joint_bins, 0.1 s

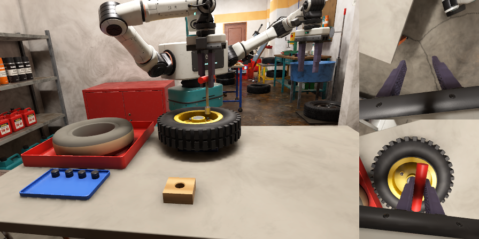R joints 140 49 -112 116 126 -93 129, 352 -207 1070, 0 0 -100, 92 38 0, 21. L joints 127 47 -107 88 -66 101 -64, 468 283 1078, 0 0 -100, -97 25 0, 62. Torso joints 314. Base. Camera 970 -781 1197, -78 56 -29, 60 80 -6

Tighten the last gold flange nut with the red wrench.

123 131 135 127 126 122 87 0 128 128 128 128 128 128 128 123 128 128 128 128
